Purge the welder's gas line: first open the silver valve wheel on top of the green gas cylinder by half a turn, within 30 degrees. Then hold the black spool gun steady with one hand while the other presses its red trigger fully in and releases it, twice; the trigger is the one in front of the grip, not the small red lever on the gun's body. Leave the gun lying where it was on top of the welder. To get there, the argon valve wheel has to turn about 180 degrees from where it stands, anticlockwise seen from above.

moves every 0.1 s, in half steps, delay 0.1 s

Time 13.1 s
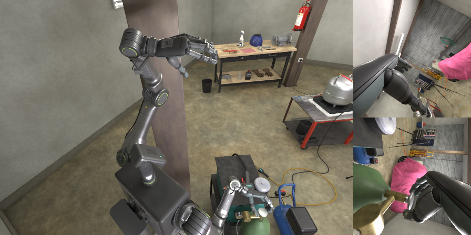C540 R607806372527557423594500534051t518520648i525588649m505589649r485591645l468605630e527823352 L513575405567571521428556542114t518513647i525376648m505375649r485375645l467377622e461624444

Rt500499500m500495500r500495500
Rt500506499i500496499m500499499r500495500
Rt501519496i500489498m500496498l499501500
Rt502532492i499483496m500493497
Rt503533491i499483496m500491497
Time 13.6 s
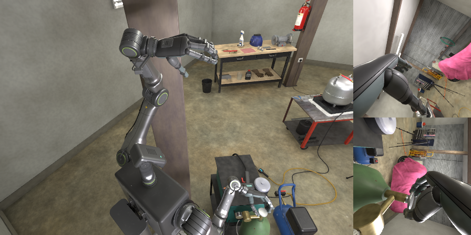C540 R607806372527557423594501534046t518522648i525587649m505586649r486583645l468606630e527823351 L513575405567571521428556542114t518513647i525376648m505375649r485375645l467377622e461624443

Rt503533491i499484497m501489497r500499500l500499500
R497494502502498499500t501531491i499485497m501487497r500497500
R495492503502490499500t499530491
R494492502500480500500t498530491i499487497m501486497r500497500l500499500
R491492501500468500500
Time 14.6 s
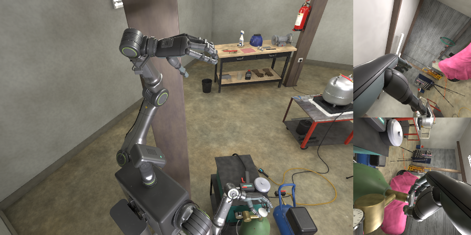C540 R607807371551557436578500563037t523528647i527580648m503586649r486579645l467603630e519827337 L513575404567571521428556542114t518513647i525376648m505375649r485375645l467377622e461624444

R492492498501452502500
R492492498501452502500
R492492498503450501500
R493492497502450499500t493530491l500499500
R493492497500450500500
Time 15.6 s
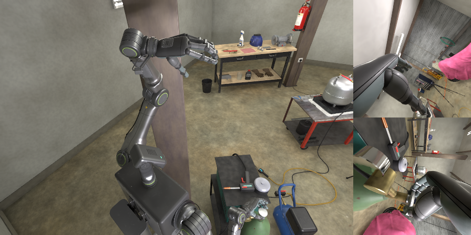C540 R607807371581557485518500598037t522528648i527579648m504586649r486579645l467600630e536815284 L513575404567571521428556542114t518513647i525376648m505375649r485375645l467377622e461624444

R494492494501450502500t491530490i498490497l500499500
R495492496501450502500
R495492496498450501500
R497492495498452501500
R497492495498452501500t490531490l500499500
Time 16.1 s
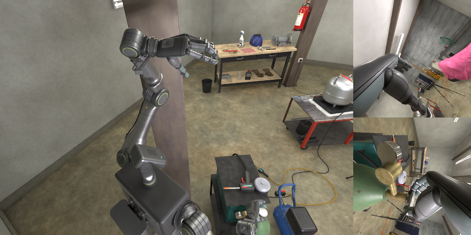C540 R607807371581557515482500598037t521527648i526579648m504585649r486579645l467599630e548790258 L513575404567571521428556542114t518513647i525376648m505375649r485375645l467377622e461624444

R497492495498452501500
R495492496498454501500
R495492496498460501500
R495492496498464501500
R496492498498466501500
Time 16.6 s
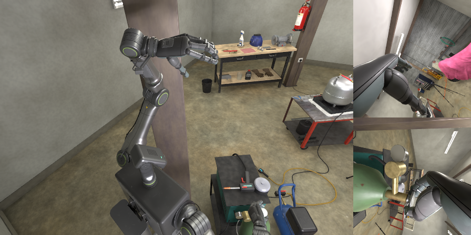C540 R607807371571557541451500587037t521527648i526579648m504586649r486579645l467598630e557770248 L514575404567571521428556542114t518513647i525376648m505375649r485375645l467377622e461624444

R496492498497468499500t490531490l500499500 L489498502
R496492498497468499500
R496492498497466499500
R496492498497466499500
R496492498497462499500
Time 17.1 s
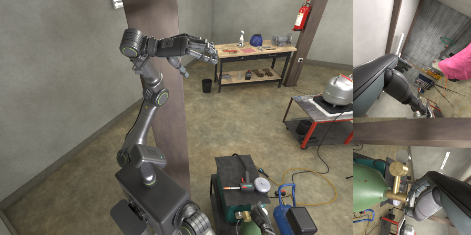C540 R607807371560557556432499573037t520527648i526579648m504586649r486579645l467597630e562762247 L513575405567571521428556542114t518513647i525376648m505375649r485375645l467377622e461624445

R498492497497458499500t489531490l500499500
R498492497497454499500
R498492497499452498500
R498490497499450498500
R498490497499450498500
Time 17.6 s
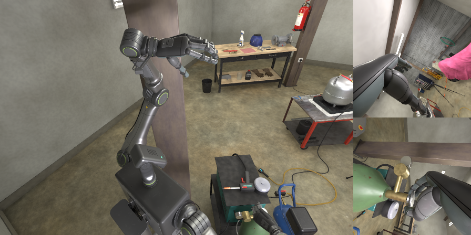C540 R607807371540557572413499549037t520528648i526579648m504586649r486579645l467596630e567763253 L513575405567571521428556542114t518513647i525376648m505375649r485375645l467377622e461624444

R499490498496450498500t488530490l500499500
R497490499496450498500
R497490499496452498500
R497490499496452498500
R499490498496450498500
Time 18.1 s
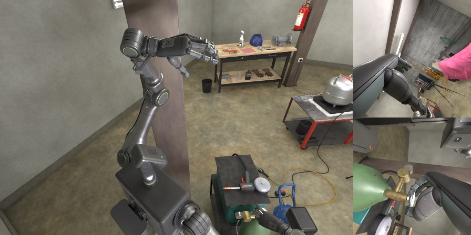C540 R608807371512556582401499515037t520528648i526579648m504586649r486579645l467595630e574771265 L514575405567571521428556542114t518513647i525376648m505375649r485375645l467377622e461624444

R499490498498450497500
R499490498498450497500
R498490501498450497500
R498490501496454498500
R497490499496460498500t487530490m503484495l500499500
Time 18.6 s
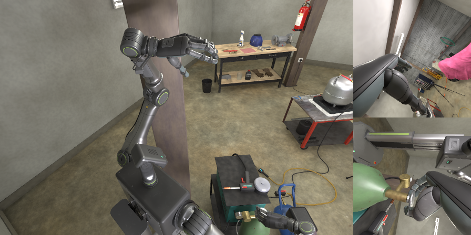C540 R608807371483556581402500479037t520528648i526579648m504586649r486579645l467595630e582778284 L514575405567571521428556542114t518513647i525376648m505375649r485375645l467377622e461623444

R496490500498470497500t501531490i498487496m501488497
R494490499498480497500
hold
hold
hold
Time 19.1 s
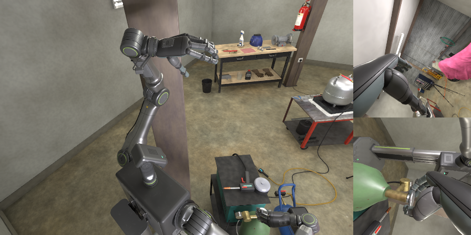C540 R608807371470556577407500463036t523529647i527580648m504586649r486579645l467594630e584780291 L514575405567571521428556542114t518513647i525376648m505375649r485375645l467377622e461623444

Rt497524493i498489497m501490497l500499500
Rt499509498i499496499m501496499
Rt499500500i500501500m500501500l500501500
Rt500499500r500501500
Rm500501500r500502500l500502500
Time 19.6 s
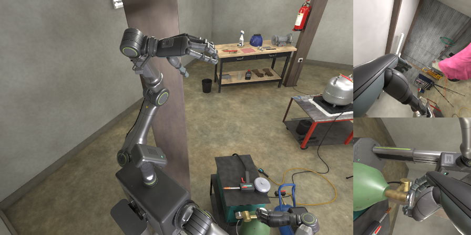C540 R608807371470557577407501463041t524526648i527582649m504587649r486579645l467595630e585779291 L513575405567571521428556542114t518513647i525376648m505375649r485375645l467377622e461623444

Rt499501500i499500500m500501500r500502500l500502500
Rt498500500i499501500m500503500r500503500l500503500
Rt496496500i499507500m500506500r500508500l500507500
Rt494492500i498513500m501509500r500513500l501506500
Rt493488500i498517500m501510500r500514500l501507500
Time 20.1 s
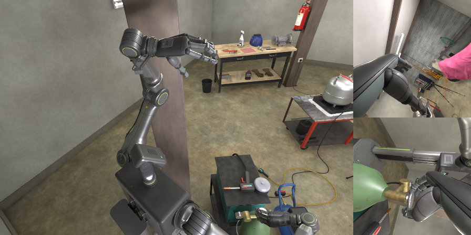C540 R607806371469557576407500463054t522520648i526590649m504593649r485588645l467602630e585779291 L513575405567571521428556542114t518513647i525376648m505375649r485375645l467377622e461624444

Rt495487499i499514500m501510499r500515500l501507498
Rt498489500i500510500m500510500r500513500l500509497
Rt500494500m500506500l499507497
Ri500502500l500502500
R496496500
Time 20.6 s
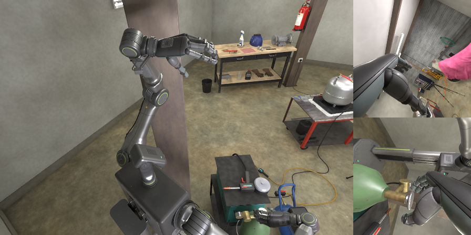C540 R607806371469557576407500463082t517506648i525606649m505606649r485606645l467613627e585779291 L513575405567571521428556542114t518513647i525376648m505375649r485375645l467377622e461624444

R496490500l500498501
R494480499l499500500
R496460498l499500500
R497444499l500499500
R497434499l500498501
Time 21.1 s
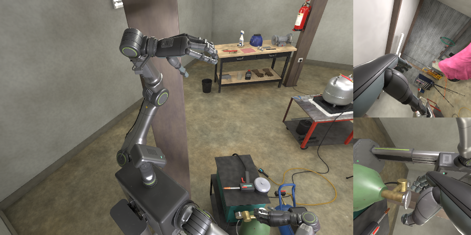C540 R607801371470557576407500463082t518505648i525606649m505606649r485606645l467611628e586776290 L513575405567571521428556542114t518513647i525376648m505375649r485375645l467377622e461624444

R496436500l501497501
R496452500
Rl500499500
hold
Rl500499501
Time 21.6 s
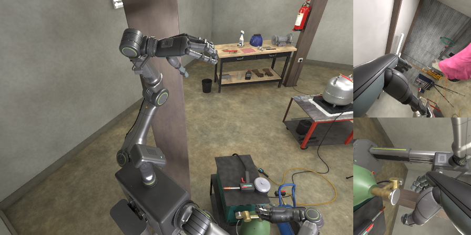C540 R607792371470557576407500463082t518505648i525606649m505606649r485606645l467608629e588772288 L513575405567571521428556542114t518513647i525376648m505375649r485375645l467377622e461624444

hold
Rl500499501
Rl500501500
hold
R494496499
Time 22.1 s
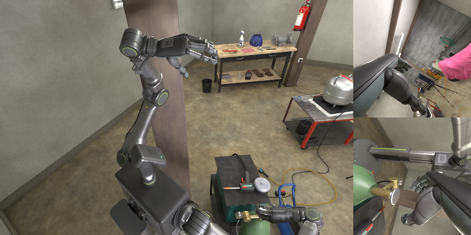C540 R607792371469557576407500463082t518505648i525606649m505606649r485606645l467607630e588772288 L513575405567571521428556542114t518513647i525376648m505375649r485375645l467377622e461624444

hold
hold
hold
Rt504502501i500503500
Rt532518500i501519497m500511501r499504500l500501500
Rt560548487i503536489m500532499r498519499l497507497
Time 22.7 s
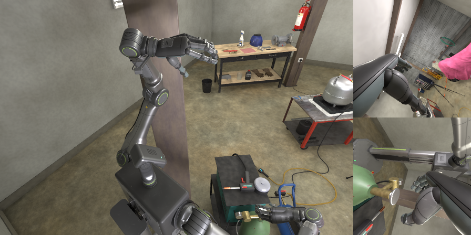C540 R607792371469557576407500463082t521507649i525608649m504606649r485606645l467608629e588772288 L513575405567571521428556542114t518513647i525376648m505375649r485375645l467377622e461624444

Rt561576465i505548477m500557487r496544489l492519490
Rt527588448i505538477m501559474r495552479l487534477
Rt485574452i503523483m501539475r496537480l489530477
Rt483539473i502511490r498515488l493517484
Rt491512491i500504496m500501499r499508492l497507492
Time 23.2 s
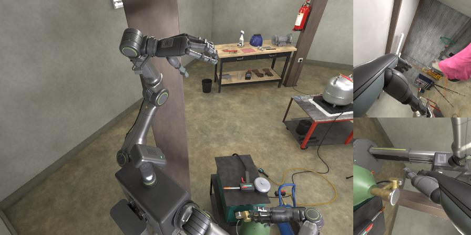C540 R607792371469557576407500463038t576615593i531664622m505678625r480664625l455640609e588772288 L513575405567571521428556542114t518513647i525376648m505375649r485375645l467377622e461624444

Rt499494505i493480517m499482514r500498502
Rt493478514i489440533m499418523r502451521l501484511
Rt480462515i490405527m501383484r506396504l510434516
Rt466451504i497418510m503403449r508394458l519407484
Rt463454492i501455498r507439439l516429451
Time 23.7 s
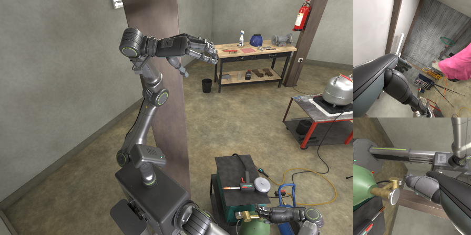C540 R607792371469557576407500463000t551584605i519576653m506560616r485564623l460573620e588772288 L513575405567571521428556542114t518513647i525376648m505375649r485375645l467377622e461624444

Rt474470492i501486497m501492477r503484457l513473455
Rm501498492l504497481
Rt495496497i500493498m500500495r500499495l501500494
R497498502l500500496 L502504503501502502500t500497501i500503501m500503500r500503500l500502501
R499498506497502499500 L523518514503502505500t500494501i500506501m500507500r500507500l500505503
